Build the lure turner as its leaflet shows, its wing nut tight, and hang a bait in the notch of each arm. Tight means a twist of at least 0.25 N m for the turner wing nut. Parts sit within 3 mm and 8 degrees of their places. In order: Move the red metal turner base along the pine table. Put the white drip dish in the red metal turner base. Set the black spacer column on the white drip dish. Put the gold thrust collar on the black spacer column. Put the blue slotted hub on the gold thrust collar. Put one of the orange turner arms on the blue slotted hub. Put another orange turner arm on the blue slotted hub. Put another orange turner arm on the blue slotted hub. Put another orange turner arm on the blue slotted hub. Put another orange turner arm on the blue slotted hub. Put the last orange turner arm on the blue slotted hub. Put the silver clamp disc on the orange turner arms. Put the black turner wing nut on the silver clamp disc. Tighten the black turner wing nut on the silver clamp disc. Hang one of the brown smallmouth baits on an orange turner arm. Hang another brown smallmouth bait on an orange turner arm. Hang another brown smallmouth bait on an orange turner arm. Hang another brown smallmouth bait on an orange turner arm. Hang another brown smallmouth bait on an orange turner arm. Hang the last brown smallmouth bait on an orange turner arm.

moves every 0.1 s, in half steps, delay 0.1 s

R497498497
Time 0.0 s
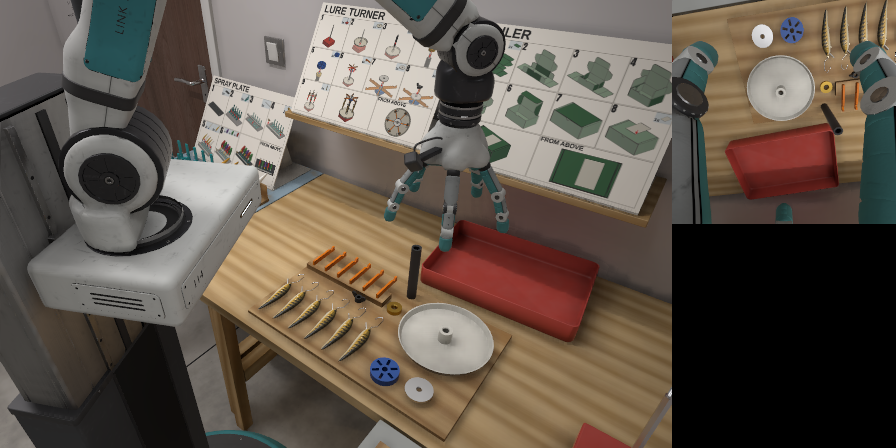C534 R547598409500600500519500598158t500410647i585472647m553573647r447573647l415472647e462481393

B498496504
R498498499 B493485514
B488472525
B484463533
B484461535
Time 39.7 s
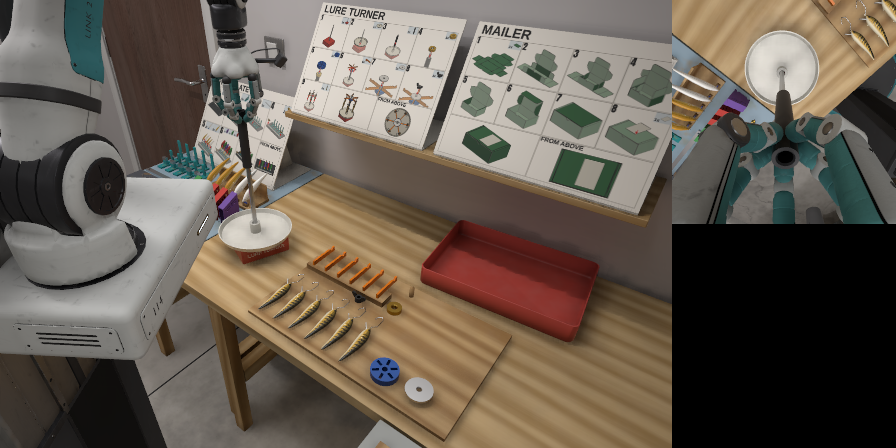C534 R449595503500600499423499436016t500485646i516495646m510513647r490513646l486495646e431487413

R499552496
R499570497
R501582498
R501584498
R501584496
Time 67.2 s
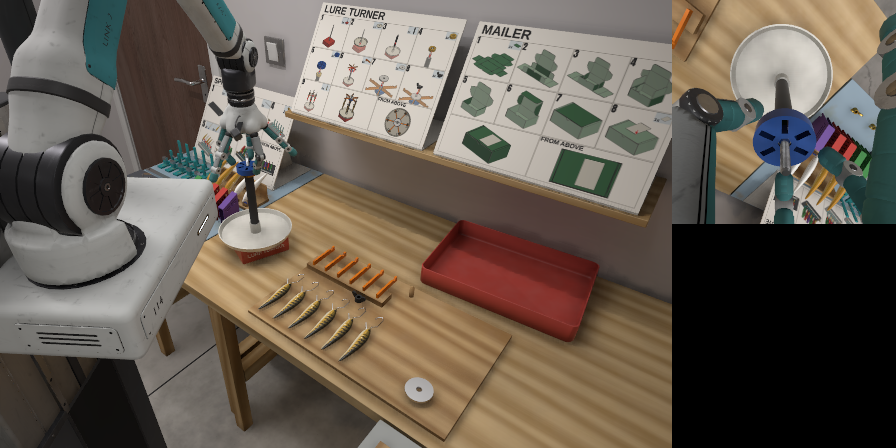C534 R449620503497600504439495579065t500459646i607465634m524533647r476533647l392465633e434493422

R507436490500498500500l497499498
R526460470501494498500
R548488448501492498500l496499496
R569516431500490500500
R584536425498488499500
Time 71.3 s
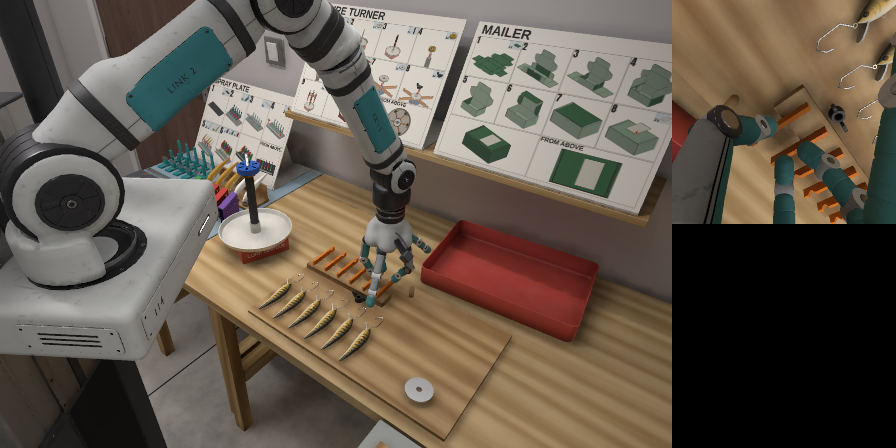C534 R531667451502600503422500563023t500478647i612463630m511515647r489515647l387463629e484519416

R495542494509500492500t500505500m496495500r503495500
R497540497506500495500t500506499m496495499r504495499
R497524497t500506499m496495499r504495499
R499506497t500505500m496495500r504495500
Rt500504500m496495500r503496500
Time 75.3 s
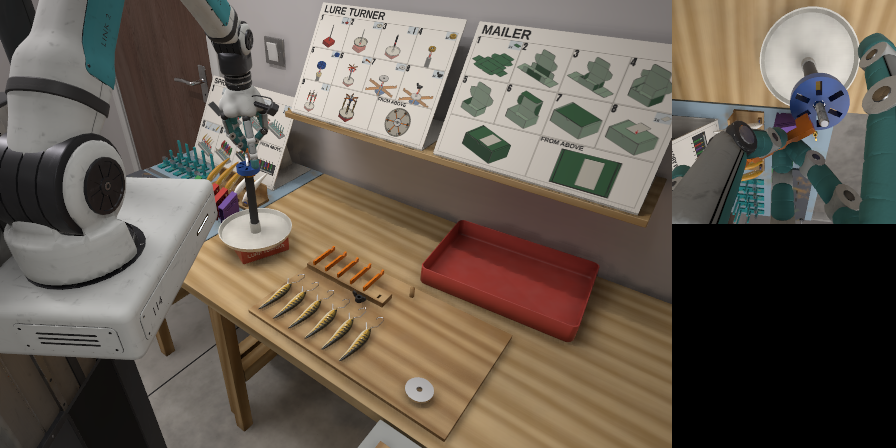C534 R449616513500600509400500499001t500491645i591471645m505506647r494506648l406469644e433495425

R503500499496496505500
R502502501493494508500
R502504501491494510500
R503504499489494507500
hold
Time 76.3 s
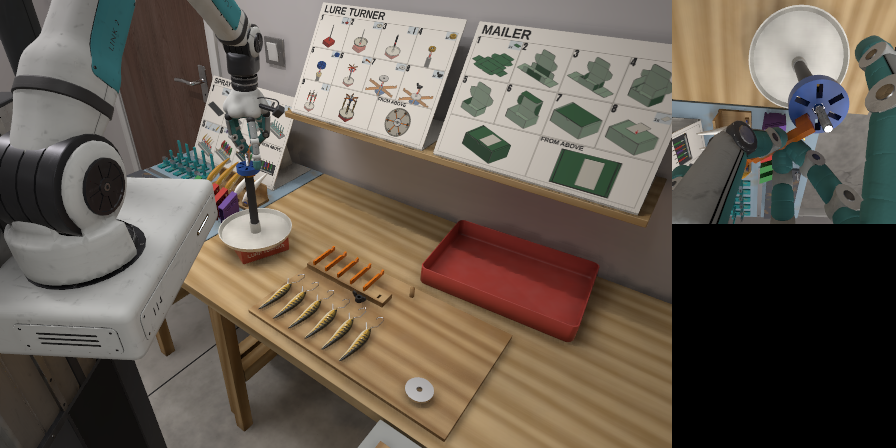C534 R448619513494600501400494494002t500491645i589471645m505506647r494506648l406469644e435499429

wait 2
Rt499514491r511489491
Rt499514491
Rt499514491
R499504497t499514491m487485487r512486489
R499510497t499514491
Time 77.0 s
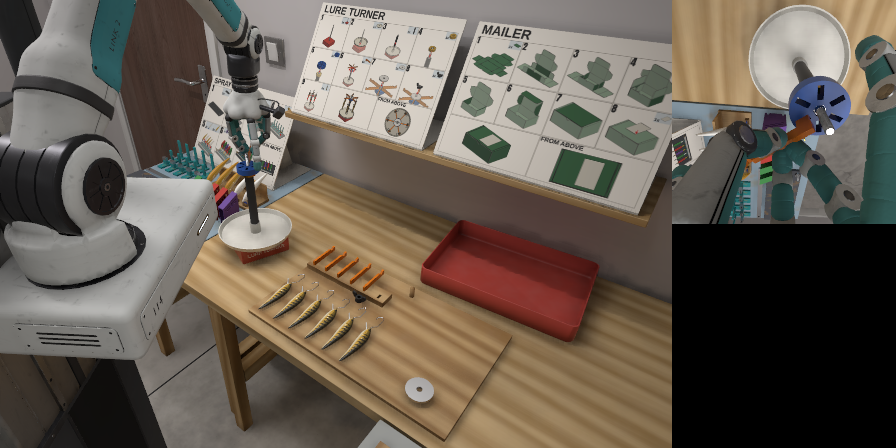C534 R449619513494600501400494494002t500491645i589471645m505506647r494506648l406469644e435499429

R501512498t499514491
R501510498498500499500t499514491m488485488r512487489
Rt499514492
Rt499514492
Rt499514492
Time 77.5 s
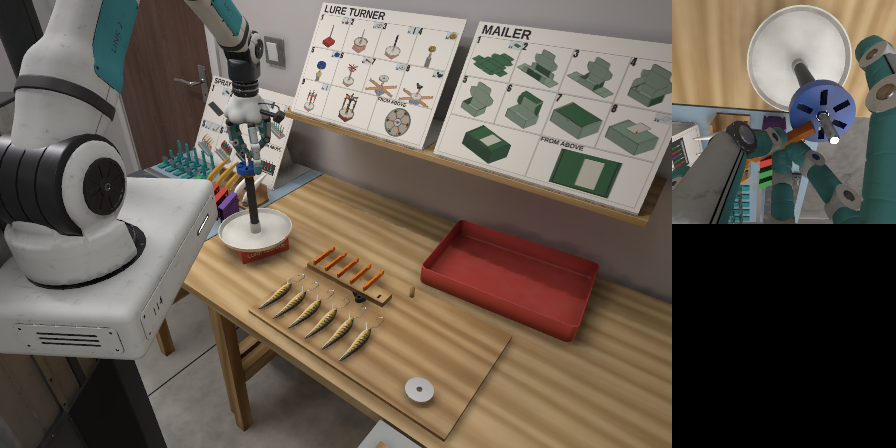C534 R449622513494600500400494494001t500491646i589471645m505506647r494506648l406469644e435500431

Rt499514491
Rt498514491
Rt499511493m491488491r509489491
Rt500504498m497496497r503496497
Rt500499500m500501500r500501500
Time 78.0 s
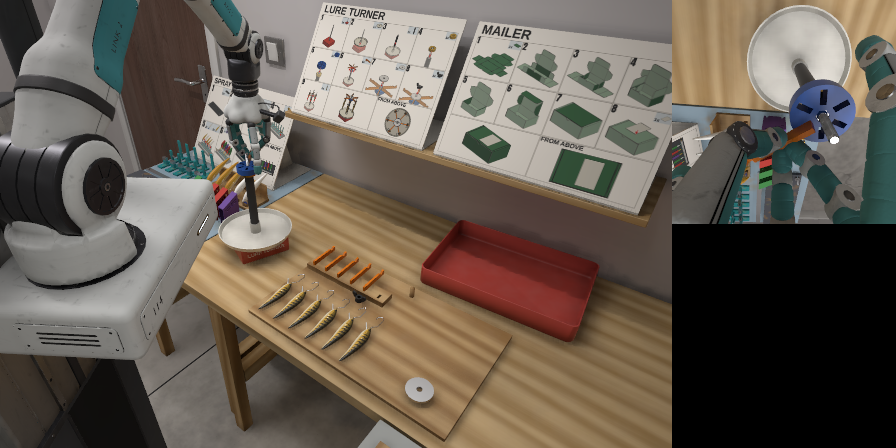C534 R449622513494600500400494494002t500490646i589471645m505506647r493506648l406469644e435500431

hold
Rt500499500m500500499r500500499
Rm500500499r500500499
Rt500497499i502500499m502502499r499502499l499500499
Rt500493500i509497496m504506500r496506499l493498495
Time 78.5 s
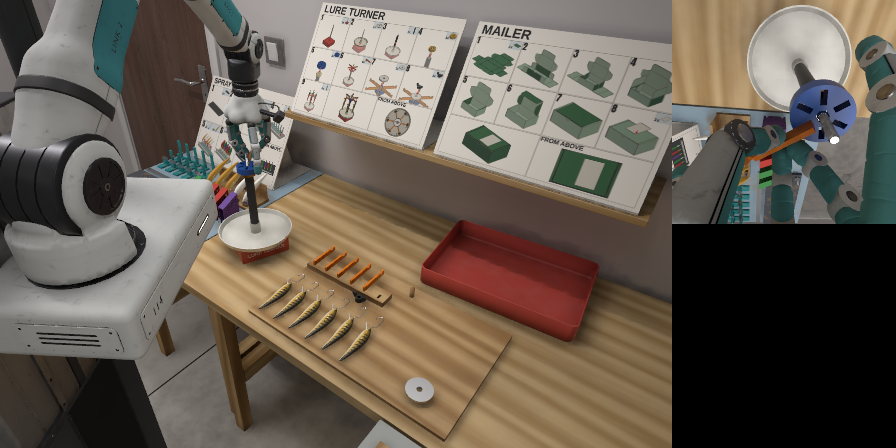C534 R449622513494600500400494494006t500488646i589471645m506508647r492508648l406469644e435500431

Rt500489500i513496493m506508500r496509499l489497493
Rt500493501i515495490r497507500l487496491
R501494498t500498501i512496491m502504500r498504500l489496492
R501470498t500501500i510497492l495498495
R501446498r500501500l496499496
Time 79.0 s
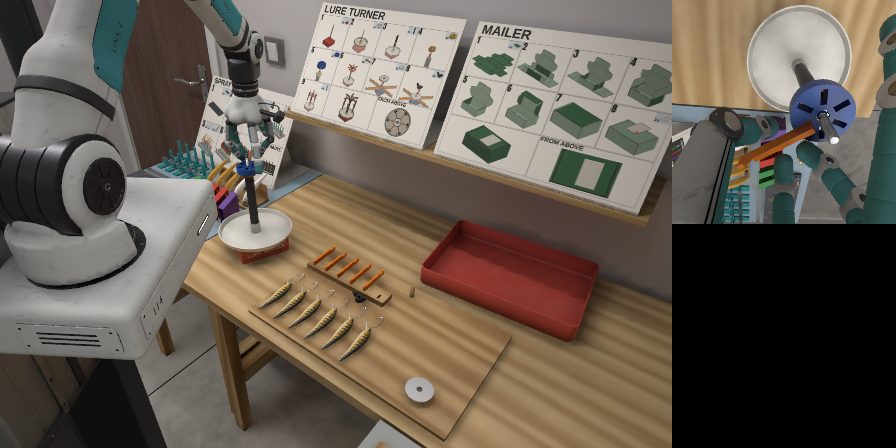C534 R449621513494600500400494494024t500479647i607465634m512516647r488516647l392465634e435499430

R506440494i505499496l496499496
R518452489500504500500i503499498l496499497
R546476479500512500500
R571502467498518499500
R589524454498522499500
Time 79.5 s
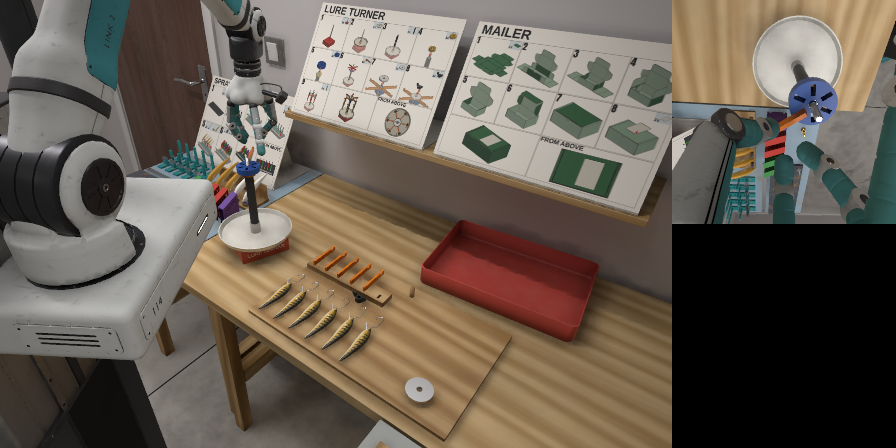C534 R455610510494600501400494500024t500480646i613463629m511516647r488516647l387463629e437495424

R596540446499524497500
R592552440499524497500
R584560438499524497500
R578566436499524497500
R573570434499522496500
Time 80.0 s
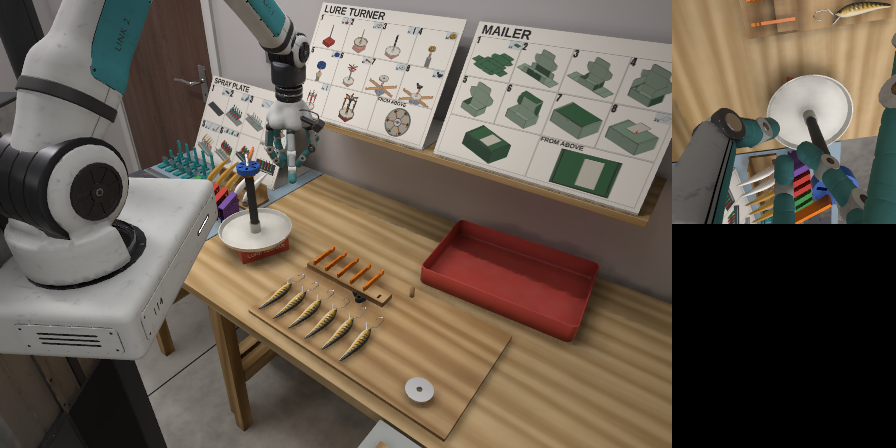C534 R480624495495600500403495522024t500480646i613463629m511516647r488516647l387463629e449498423

R569572433499522496500
R565574430499522497500
R567572431499520497500
R569572433499520496500
R573570434499522496500
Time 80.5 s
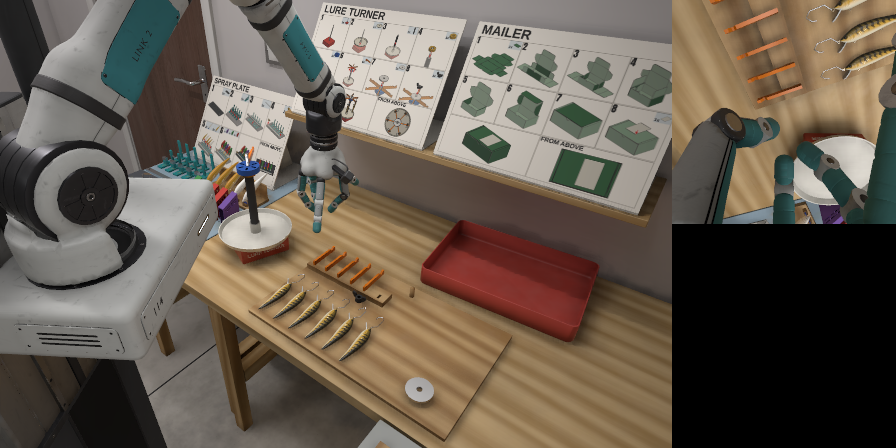C534 R499644477497600500409497541024t500480646i613463629m511516647r488516647l387463629e462505423

R574566435499522496500
R576564438501522498500
R573560441501522498500
R558550449499518496500
R539538462499512496500
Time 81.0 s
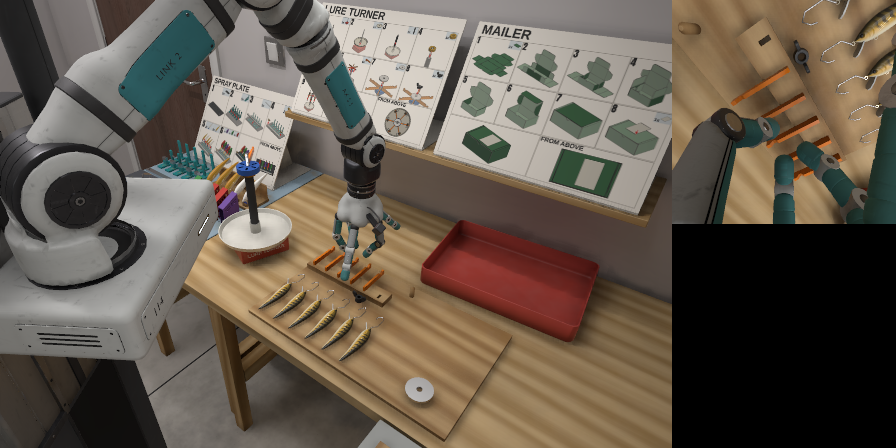C534 R519662460499600500419499559024t500480646i613463629m511516647r488516647l387463629e477516420

R519520479501506498500
hold
hold
hold
hold
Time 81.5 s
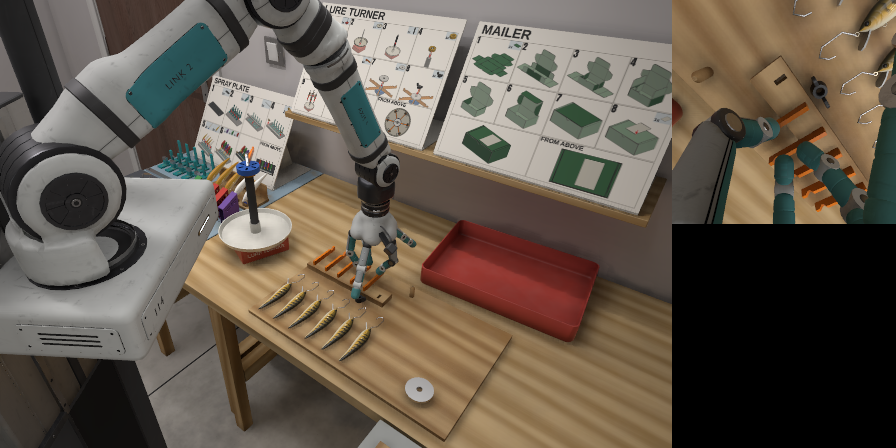C534 R523666457500600500422500562024t500480646i613463629m511516647r488516647l387463629e480518420

hold
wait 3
R497518497t500503501m498497500r502497500
R497540495500502500500t500504501m497495500r503495500
R499546496t500505500r503495500
R499538497t500506499m497495499r504495499
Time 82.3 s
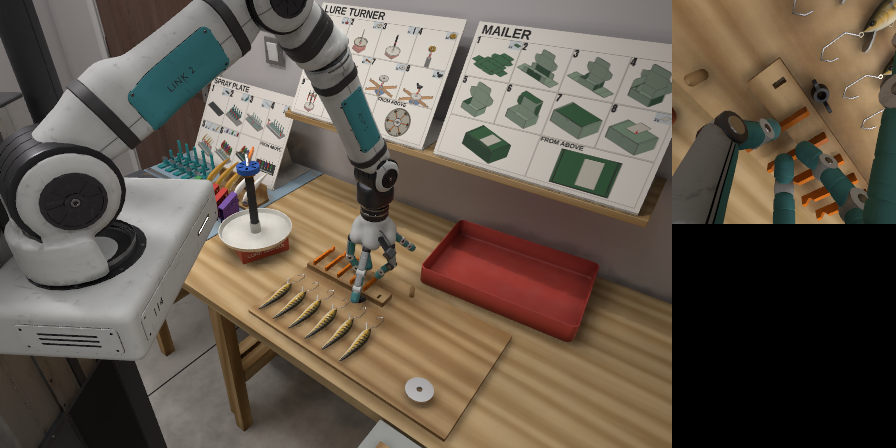C534 R523672457500600500422500563018t500483647i613463629m510513647r490513647l387463629e482523421

R499520497t500506499m497495499r504495499
Rt500505500m497496500r504495500
Rt500504500m497496500r503496500
Rt500505500r504495501
Rt500503498m497497498r504495499
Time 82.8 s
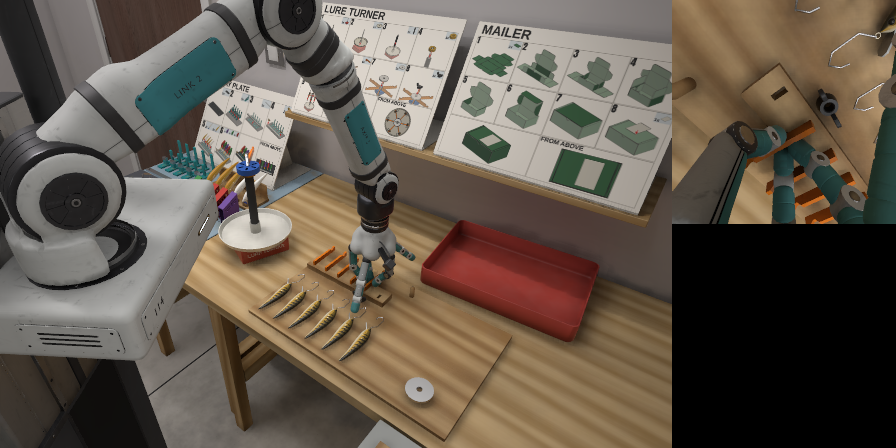C534 R523675456500600500422500563005t500490647i613463629m507509648r493508648l387463629e483525422

Rt500508494i498501502m494493494r506492493l502501502
Rt500514490i495502505m491489491r509488489l505502505
R499496497t500516489i494502506m490488490r510488488l507502506
R498482499t500515490i494502505r510488490l507502505
R498468499t500515491i492502506l506502505
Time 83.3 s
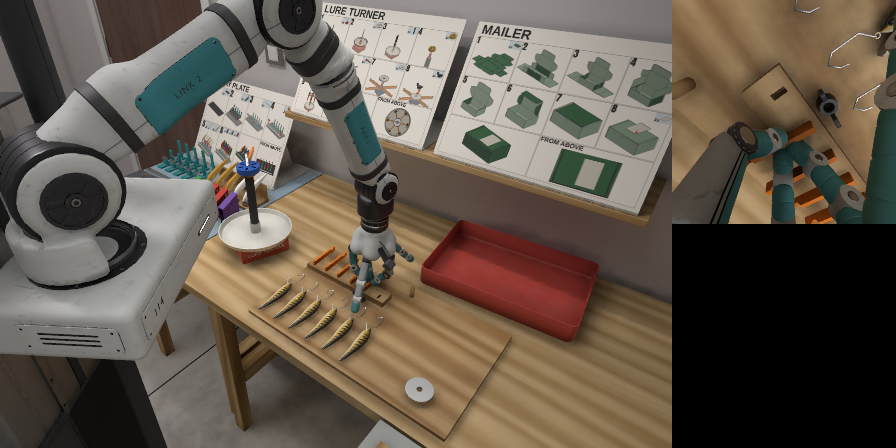C534 R523675456500600500422500563002t500491646i608465634m506507646r494507647l393465634e482524422

R496458499l506502505
R493452502i497501502l506502504
R476444518500504500500
R455436536500506500500
R433430553500508500500l505501503
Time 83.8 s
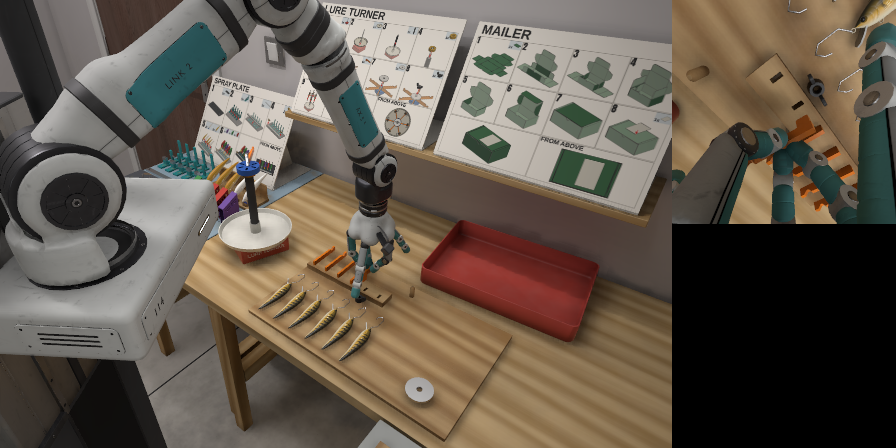C534 R520663459500600500424500564002t500491646i597469642m506507646r494507647l402468641e475514421

R420430561500510500500l506502503
R415432564500512500500
R415432566499514502500
R415432566499514502500l504501502
R417430564500514500500
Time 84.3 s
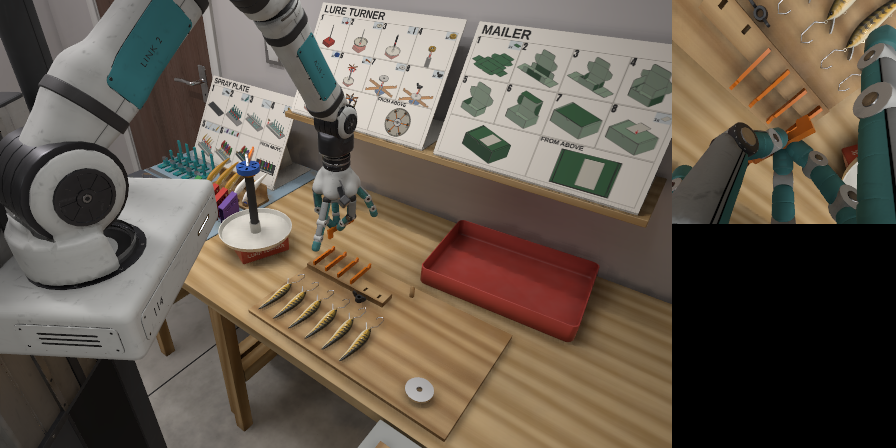C534 R499644477500600500431500572002t500491646i596469642m506507646r494507647l408470644e458503423

R417428564502514501500
R419428565501514503500
R419428565499512502500
R419430565500512500500
R416438562502512501500
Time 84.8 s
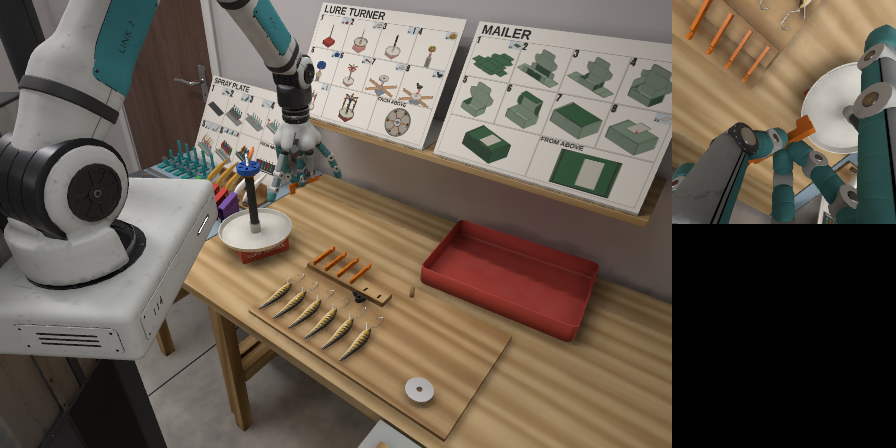C534 R477625495501600500441501580002t500491646i596469642m506507646r494507647l411471645e444496423

R415448558501512503500
R425466546499510502500
R441482530499508502500
R467494513
R491498501502502501500
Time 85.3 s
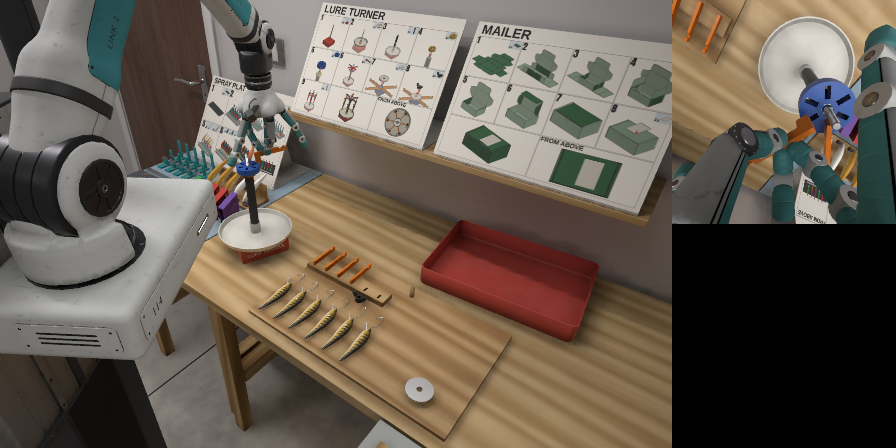C534 R458616508500600500448500586002t500491646i596469642m506507646r494507647l411471645e436496425

R501500498
Rt500515490m492488491r510489491
hold
hold
hold
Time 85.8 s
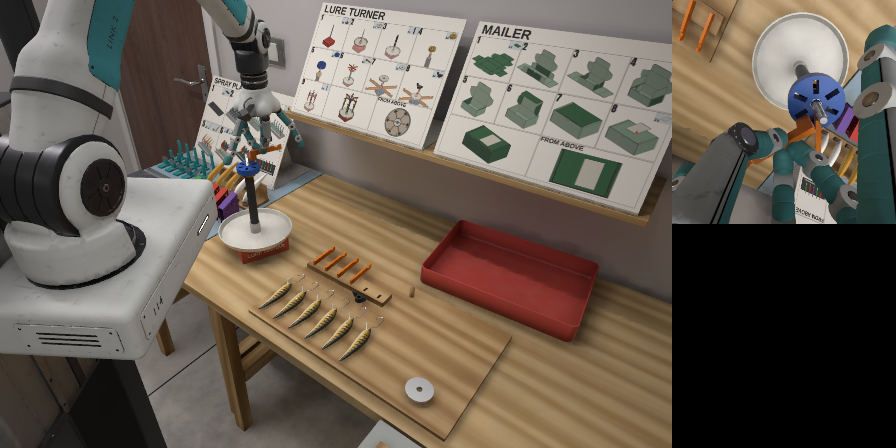C534 R457616508500600500449500586002t500492646i596469642m506507646r494507647l411471645e436496425

R501498496
hold
hold
hold
R501504496501496503500
R502508494503494505500
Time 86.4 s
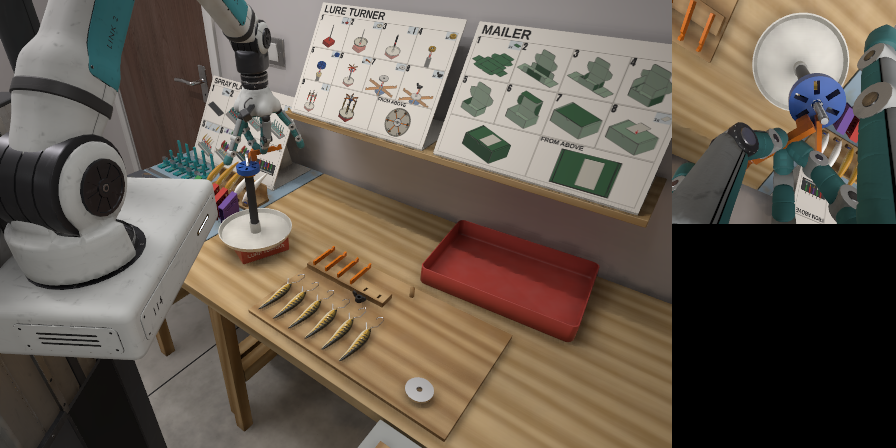C534 R458616508500600501449499586002t500492646i596469642m506507646r494507647l411471645e437496425

R502508494503496505500
R501504498
R498504499
R498504499
R501504498
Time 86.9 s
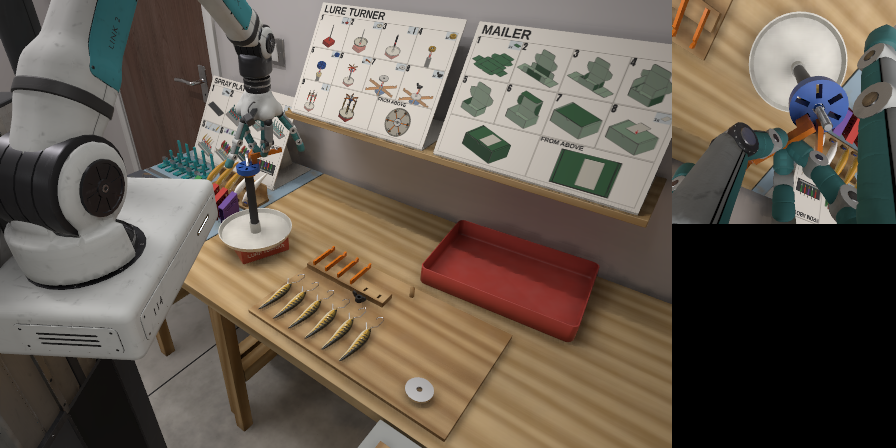C534 R458618508497600502447497584002t500492646i596469642m506507646r494507647l411471645e437497426

R501502498
hold
R499500497
hold
hold
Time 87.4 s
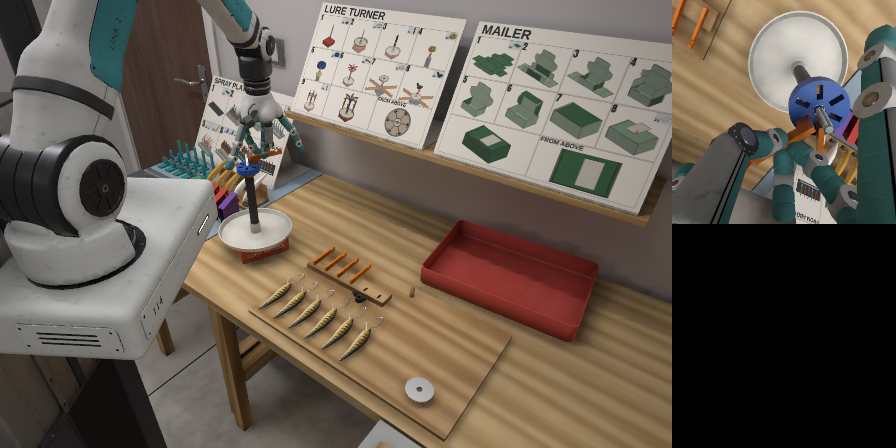C534 R458619508497600502447497584002t500492646i596469642m506507646r494507647l411471645e437497426

R499502497
R499508497
R499512497
R501510498
R501506498
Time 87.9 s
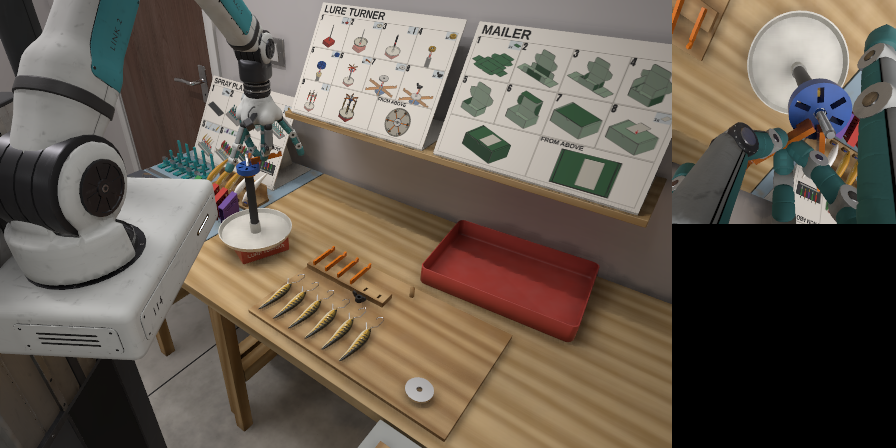C534 R457621508497600502447497584002t500492646i596469642m506507646r494507647l411471645e438498427

hold
hold
Rt500511493i502499498m493491493r507492494
Rt500504498i501500499m498497498r502497498
Rt500499500i501500500m501500500r500501500
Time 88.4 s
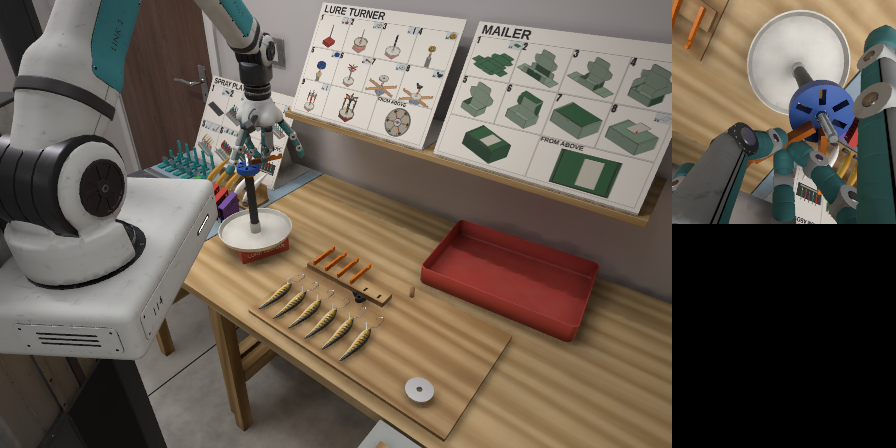C534 R458622508497600502447497584003t500491646i595469643m506508646r494508647l411471645e438498427

hold
Rt500499500m501500500r500500499
Rm500500499r500500499
Rt500497499i503499498m501502499r498503499l497499499
Rt500492500i507498495m504506500r496506500l490497495
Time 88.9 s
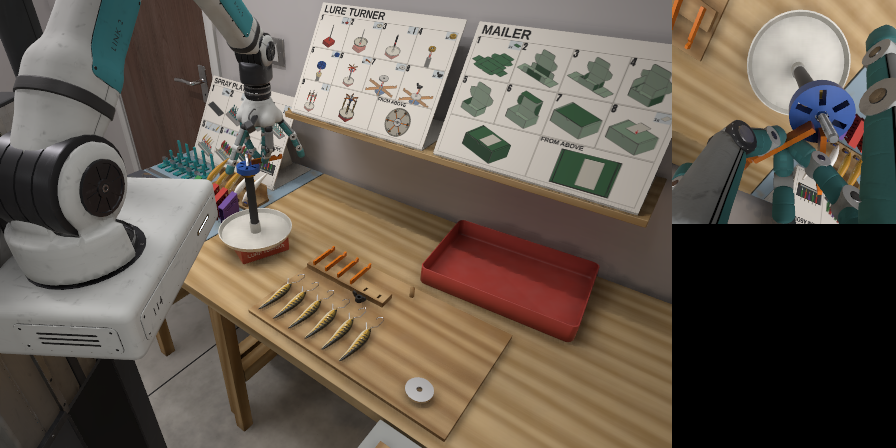C534 R458622508497600502447497584007t500489646i597469642m508509646r493509647l410471645e438498427

Rt500489500i510497493m504507500r495507500l487496492
R499494497t500494501i509497493l488496492
R499468497i508497493r498503500l489496492
R501444496i507497494l489497492
R510448488500498500500l492498493
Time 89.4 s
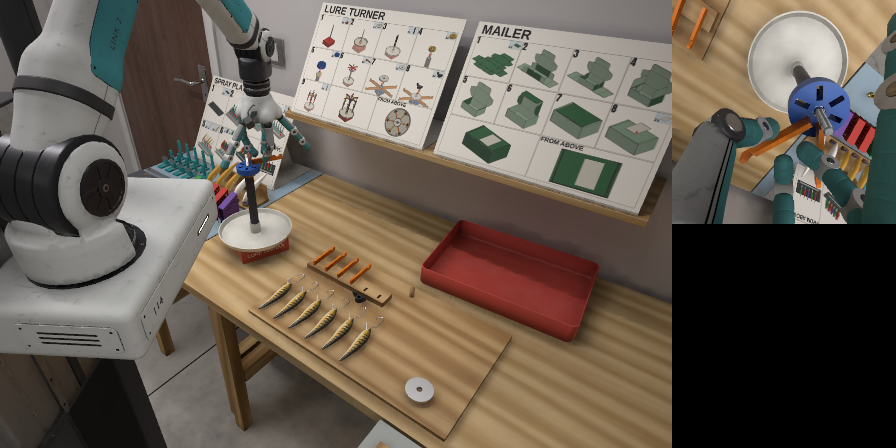C534 R458616508497600502447497584024t500480647i609465632m512516646r488516647l392465633e437496425

R524474478500496500500i503499497l496499496
R548508460500492500500l497499497
R567538445498490499500i501500499l498499498
R581558435499488497500
R583566434501486498500l496499496
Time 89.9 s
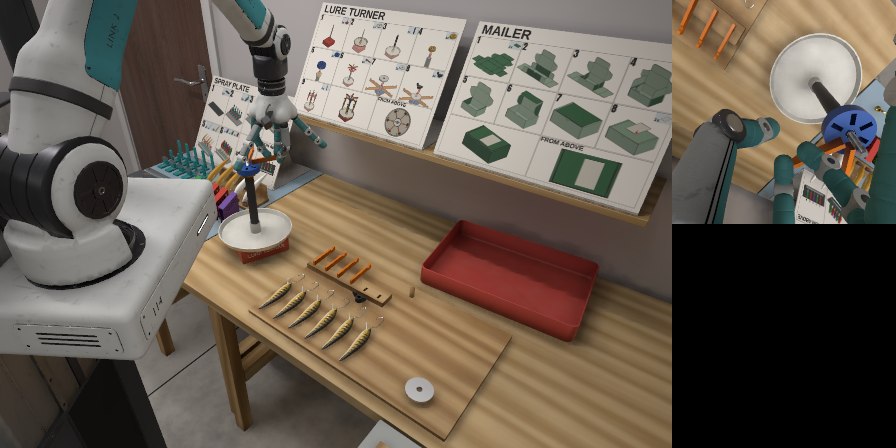C534 R472620497498600501440498580024t500480647i612464629m512516646r488516647l390464632e443495421

R581572433501486498500
R578576436499488497500
R578578438499488497500
R575580439501486498500l498499497
R575582439501486496500
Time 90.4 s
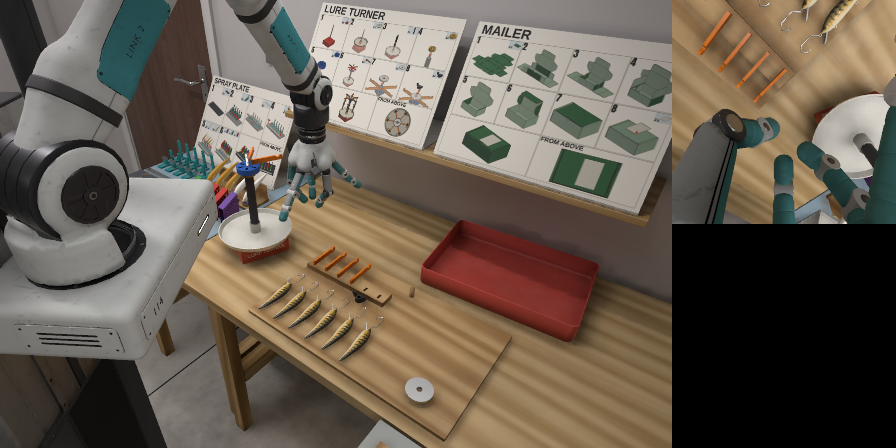C534 R493641480498600501430498572024t500480647i613464629m512516646r488516647l390465632e457502423

R575582441499488496500
R574580443499488497500l498499498
R570576444499488497500l498499498
R559562451501490498500
R543544463501494498500
